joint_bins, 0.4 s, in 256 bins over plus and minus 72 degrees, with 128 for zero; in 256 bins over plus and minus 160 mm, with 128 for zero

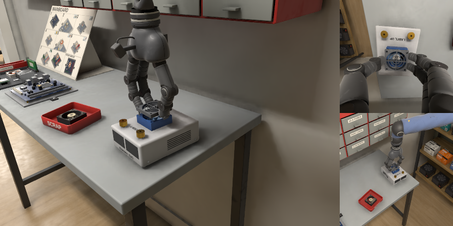R joints -34 119 25 111 -69 16 67, 646 -562 870, 1 0 -100, 48 88 0, 55, tips 0 -39 178, 15 38 179, -15 38 178. Torso joints 538. Base. Camera 96 -845 1140, 83 36 -43, 38 -92 -5

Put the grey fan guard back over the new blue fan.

126 128 128 128 129 127 128 67 128 128 128 128 128 128 128 128 128 128 128 128 128
